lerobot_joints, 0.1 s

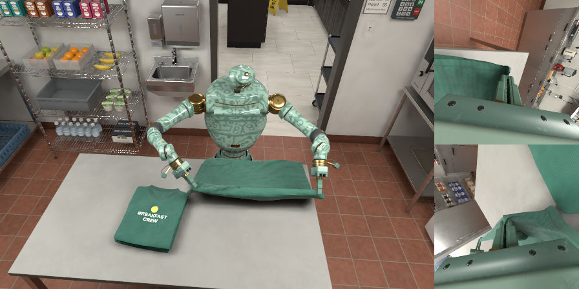R joints 91 51 -64 84 -98 70 43, 666 -224 165, 45 62 -64, -37 -53 -77, 2. L joints 71 49 -33 89 77 -88 -48, 699 376 161, 74 -6 -67, 67 -7 74, 3. Torso joints 224. Base. Camera 1647 -96 1297, -75 -1 -66, -1 100 0
{"right_j1.pos": 90.7, "right_j2.pos": 50.9, "right_j3.pos": -63.8, "right_j4.pos": 83.9, "right_j5.pos": -97.5, "right_j6.pos": 70.2, "right_j7.pos": 42.5, "right_grip.pos": 2, "left_j1.pos": 71.4, "left_j2.pos": 48.6, "left_j3.pos": -32.5, "left_j4.pos": 89.2, "left_j5.pos": 77.1, "left_j6.pos": -88.3, "left_j7.pos": -48.2, "left_grip.pos": 3, "t1.pos": 224.3, "forward.pos": 0.0, "left.pos": 0.0, "turn_left.pos": 0.0}

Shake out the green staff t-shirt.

{"right_j1.pos": 90.7, "right_j2.pos": 50.9, "right_j3.pos": -63.8, "right_j4.pos": 83.8, "right_j5.pos": -97.5, "right_j6.pos": 70.1, "right_j7.pos": 42.4, "right_grip.pos": 0, "left_j1.pos": 71.4, "left_j2.pos": 48.5, "left_j3.pos": -32.5, "left_j4.pos": 89.1, "left_j5.pos": 77.0, "left_j6.pos": -88.2, "left_j7.pos": -48.2, "left_grip.pos": 4, "t1.pos": 224.3, "forward.pos": 7.7, "left.pos": 1.0, "turn_left.pos": 0.0}
